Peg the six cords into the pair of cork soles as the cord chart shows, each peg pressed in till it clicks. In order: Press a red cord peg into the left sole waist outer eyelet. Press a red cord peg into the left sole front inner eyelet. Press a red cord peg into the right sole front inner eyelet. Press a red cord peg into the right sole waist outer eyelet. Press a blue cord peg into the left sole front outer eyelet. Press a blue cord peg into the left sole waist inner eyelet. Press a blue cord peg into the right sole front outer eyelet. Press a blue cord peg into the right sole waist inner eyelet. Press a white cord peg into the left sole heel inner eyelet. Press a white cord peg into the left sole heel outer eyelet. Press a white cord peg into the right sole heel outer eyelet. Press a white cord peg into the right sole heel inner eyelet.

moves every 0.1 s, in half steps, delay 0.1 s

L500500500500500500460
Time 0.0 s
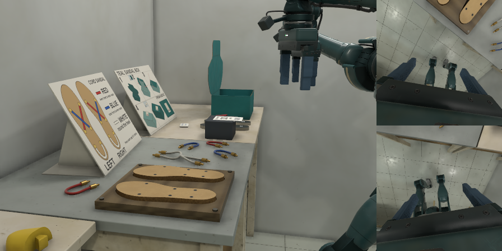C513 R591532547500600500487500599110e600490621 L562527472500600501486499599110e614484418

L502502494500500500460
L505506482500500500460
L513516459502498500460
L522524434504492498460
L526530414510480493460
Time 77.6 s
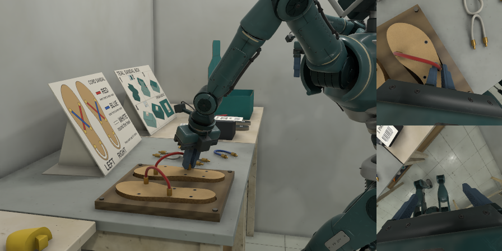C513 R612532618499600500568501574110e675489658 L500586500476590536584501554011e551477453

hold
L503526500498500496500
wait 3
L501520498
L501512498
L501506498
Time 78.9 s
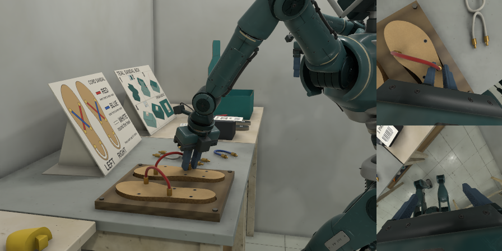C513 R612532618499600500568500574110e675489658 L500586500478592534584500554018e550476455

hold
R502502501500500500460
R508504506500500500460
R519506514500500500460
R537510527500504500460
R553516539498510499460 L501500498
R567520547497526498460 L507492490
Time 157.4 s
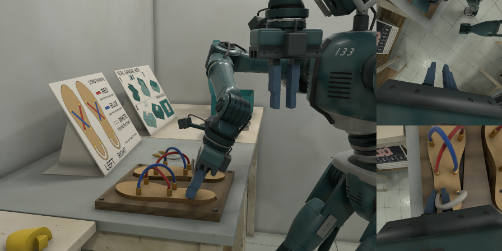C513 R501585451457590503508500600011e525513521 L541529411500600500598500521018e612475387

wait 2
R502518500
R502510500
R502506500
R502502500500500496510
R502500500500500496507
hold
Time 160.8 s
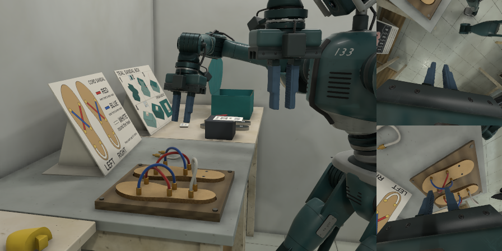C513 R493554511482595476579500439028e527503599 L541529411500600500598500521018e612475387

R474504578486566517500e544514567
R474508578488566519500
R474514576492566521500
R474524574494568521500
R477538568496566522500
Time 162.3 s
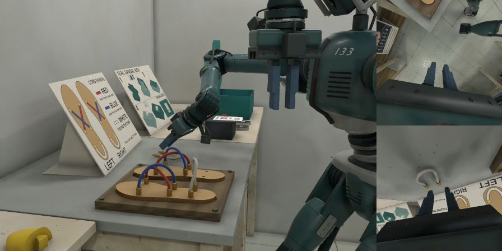C513 R480585549437571532454500411028e526520601 L541529411500600500598500521018e612475387

R500504500500500500500
hold
hold
hold
R494506503
R485516509500498500500
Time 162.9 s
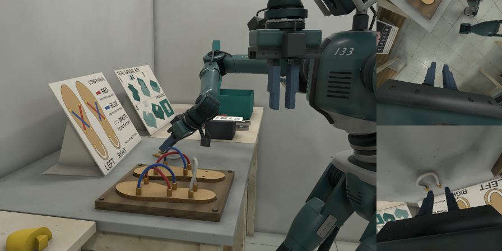C513 R480586549437571532454500411028e526520601 L541529411500600500598500521018e612475387

R479528512
R477532512500498500500
R481528510500498500500e498502498
R489520505500498500500
R496508502
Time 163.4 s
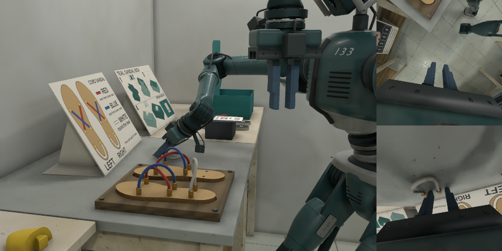C513 R475592552437571531456500410028e526521601 L541529411500600500598500521018e612475387

R498508502500500500472
hold
hold
hold
hold
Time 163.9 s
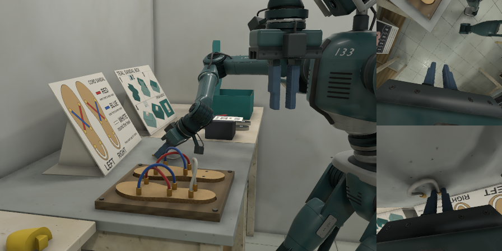C513 R475592552436570531456499410011e526522601 L541529410500600500598500521018e612475387

hold
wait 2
R502500504
R502490502
R500468500500498498500
R500448496498494498500
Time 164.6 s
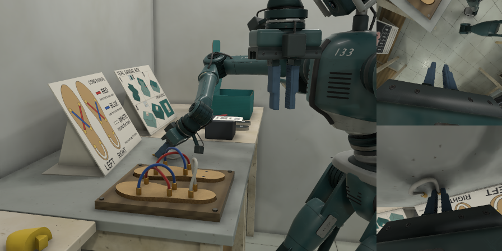C513 R475591552437571531456500410010e527520602 L541529411500600500598500521018e612475387

R503436494497482492500
R503432494494468483500
R503430492492454477500
R505432492493446471500
R507432491497440470500
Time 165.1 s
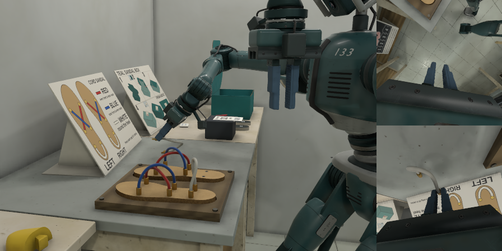C513 R476574551441580511481500402011e537513614 L541529411500600500598500521018e612475387

R505430488499438470500e530470523
R508432485503438468500e512468505
R512436479507440469500e493474489
R517442470511440469500e478474476
R524448462513440471500
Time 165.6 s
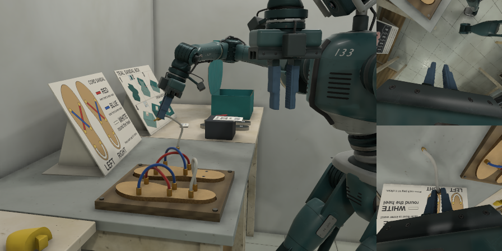C513 R478556547466593488535500406011e538506614 L541529411500600500598500521018e612475387

R529458455515440473500
R531468449519438474500
R534480443522438476500
R534488441524440480500
R536494439526440483500
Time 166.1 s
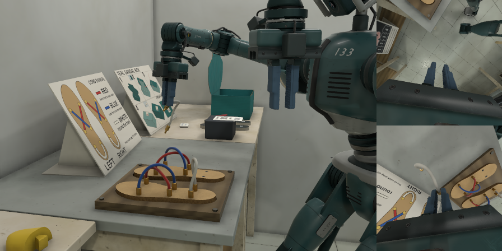C513 R486547534495600494579500439011e528499598 L541529411500600500598500521018e612475387

R536498441526440484500e464476418
R536500441527442489500e470474415
R536500441529442493500
R536500441531440495500
R534502439530440499500e489472406
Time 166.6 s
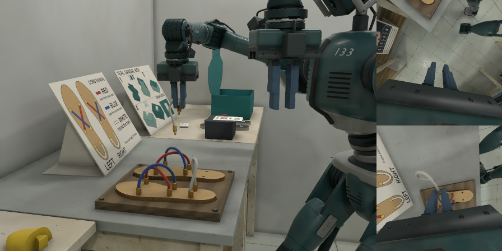C513 R496546518502598520599500490011e520493575 L541529411500600500598500521018e612475387

R536502439530440503500e502458404
R536502441528442505500e514448405
R536506441527442507500e517460407
R534510441527442511500e523466410
R534520445527440515500e529468412
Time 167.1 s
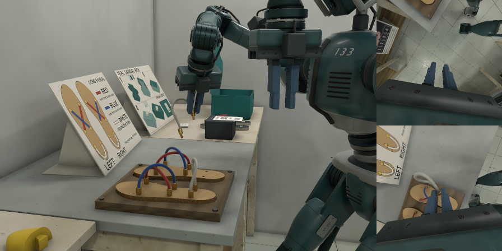C513 R506548503481589542590500543011e523483550 L541529411500600500598500521018e612475387

R531528451524440519500
R524540464520442520500
R515546475516448518500
R507544487511464513500
R505540492507478509500
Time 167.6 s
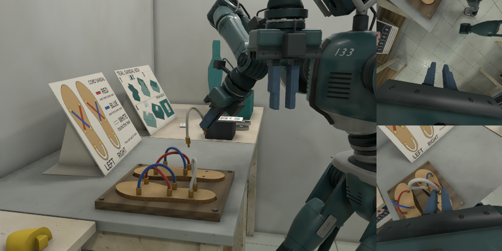C513 R512557493445574539558500581011e528482535 L541529411500600500598500521018e612475387

R502532496504490504500
R502526498
R500518500
R500510500
R500504500
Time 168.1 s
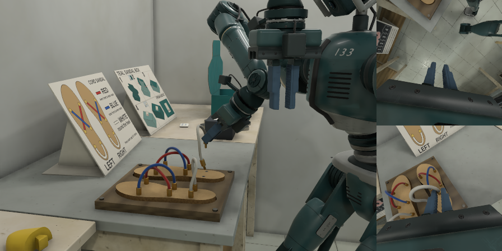C513 R512564492441571537553500585011e527485532 L541529411500600500598500521018e612475387

hold
hold
hold
hold
hold
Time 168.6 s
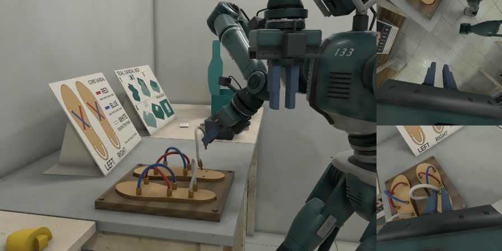C513 R512564492441571537553500585011e527485532 L541529411500600500598500521018e612475387

hold
hold
hold
hold
hold
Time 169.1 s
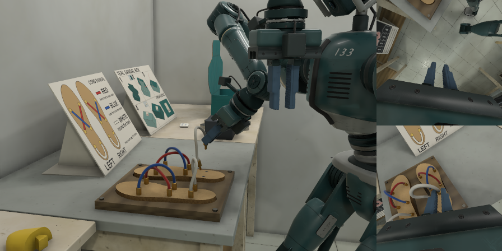C513 R512564492441571537553500585011e527485532 L541529411500600500598500521018e612475387

R500502504
R499502506
R499504508
R499504508
R499512506
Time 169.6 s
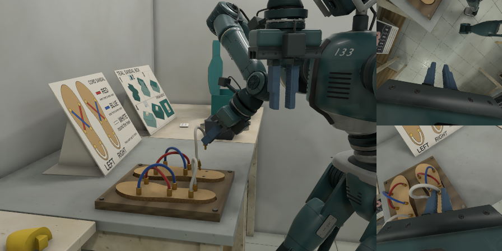C513 R512565493441571537553500585011e527485533 L541529411500600500598500521018e612475387

R500520502
R500532500
R500540500
R500544500
R502542500
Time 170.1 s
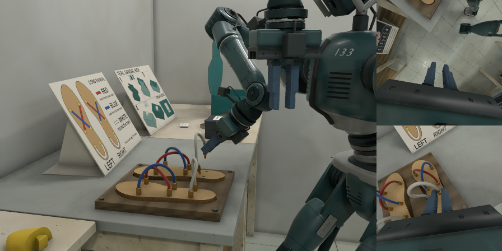C513 R512573494441571537553500585011e525490531 L541529411500600500598500521018e612475387

R502532500
R500520498
hold
R500502500
hold
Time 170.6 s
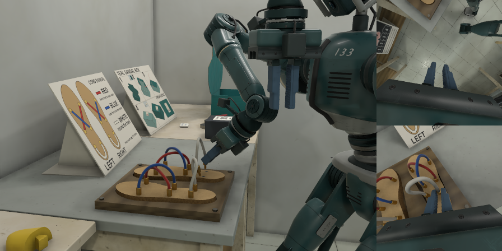C513 R512578494441571537553500585011e525493529 L541529411500600500598500521018e612475387

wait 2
R505504507
R507508511
R505510509
R502508502
R502510500
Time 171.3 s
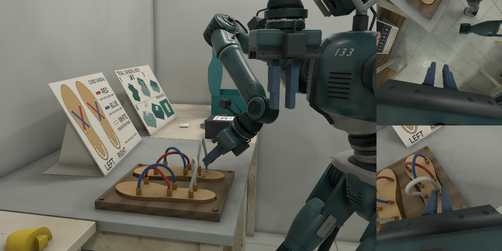C513 R513580495441571537553500585011e525494529 L541529411500600500598500521018e612475387

R500512500
R500512500
R500510500
hold
hold
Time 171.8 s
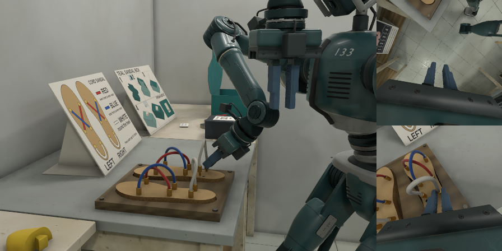C513 R513582495440571537553500585011e524495528 L541529411500600500598500521018e612475387

hold
R500510500
R500516500498500498500
R500520500
R500524500496500496500
